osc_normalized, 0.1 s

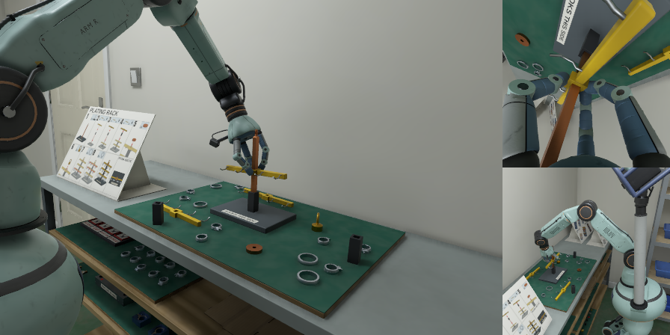R 545 -48 146, 2 -51 -86, 100 1 1, 14, tips 0 -34 145, 5 2 144, -5 2 144. Base. Camera -155 -604 356, 75 62 -23, 64 -76 4

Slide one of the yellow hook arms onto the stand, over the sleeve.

[0.001, 0.002, -0.078, 0.000, 0.000, 0.000, 0.66, 0.000, 0.000, 0.000, 0.000, 0.000, 0.000, 0.000, 0.000, 0.000, 0.000, 0.000, 0.000]
